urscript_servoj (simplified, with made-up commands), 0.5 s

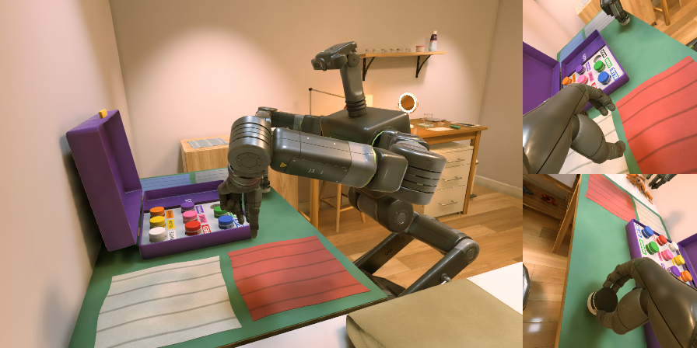R joints 116 66 -93 137 94 -55 7, 382 -132 57, 0 0 -100, 42 91 0, 35, tips 15 21 124, 23 71 125, 6 71 125, -10 41 57, -21 41 52. L joints 116 53 -85 64 127 -95 -72, 567 331 137, 0 0 -100, 0 100 0, 51, tips 15 -14 124, 24 -79 125, 6 -79 125, -10 -40 66, -21 -39 59. Torso joints 130. Base. Camera 711 907 440, -28 -91 -31, -95 31 -4
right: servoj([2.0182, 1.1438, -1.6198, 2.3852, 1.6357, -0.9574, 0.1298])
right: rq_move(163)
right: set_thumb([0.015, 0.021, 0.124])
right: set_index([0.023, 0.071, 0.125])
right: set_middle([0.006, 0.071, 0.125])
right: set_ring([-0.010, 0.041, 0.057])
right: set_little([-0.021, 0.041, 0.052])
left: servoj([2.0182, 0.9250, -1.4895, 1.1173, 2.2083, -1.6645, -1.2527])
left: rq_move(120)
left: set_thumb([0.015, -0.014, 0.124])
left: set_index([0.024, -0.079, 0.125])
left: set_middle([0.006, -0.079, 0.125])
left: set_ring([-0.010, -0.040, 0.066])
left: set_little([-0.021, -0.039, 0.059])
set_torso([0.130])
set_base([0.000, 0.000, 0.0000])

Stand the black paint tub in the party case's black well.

right: servoj([2.1432, 0.9571, -1.5769, 2.1711, 1.7606, -1.0436, 0.1790])
right: rq_move(203)
right: set_thumb([0.015, 0.036, 0.121])
right: set_index([0.023, 0.064, 0.124])
right: set_middle([0.006, 0.063, 0.123])
right: set_ring([-0.010, 0.043, 0.056])
right: set_little([-0.021, 0.042, 0.051])
left: servoj([2.0174, 0.9236, -1.4899, 1.1147, 2.2082, -1.6646, -1.2541])
left: set_thumb([0.015, -0.013, 0.124])
set_base([0.000, 0.000, -0.0001])
